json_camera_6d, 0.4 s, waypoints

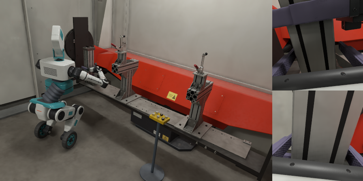R -633 -314 2616, -75 -32 58, 66 -27 70, 128. L -601 -215 2627, 61 -25 75, 78 31 -53, 128. Base. Camera 1043, 7 -91 -41
{"right": {"position": [-0.633, -0.314, 2.616], "rotation": [0.072, -0.909, -0.410, 0.658, -0.266, 0.705], "gripper": 0.128}, "left": {"position": [-0.601, -0.215, 2.627], "rotation": [0.101, -0.916, -0.388, 0.785, 0.313, -0.535], "gripper": 0.128}, "base": [0.000, 0.000, 0.000]}

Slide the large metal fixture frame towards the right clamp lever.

{"right": {"position": [-0.619, -0.316, 2.624], "rotation": [0.072, -0.910, -0.409, 0.762, -0.215, 0.611], "gripper": 0.128}, "left": {"position": [-0.607, -0.207, 2.613], "rotation": [0.056, -0.885, -0.463, 0.966, 0.165, -0.199], "gripper": 0.128}, "base": [0.000, 0.000, 0.000]}
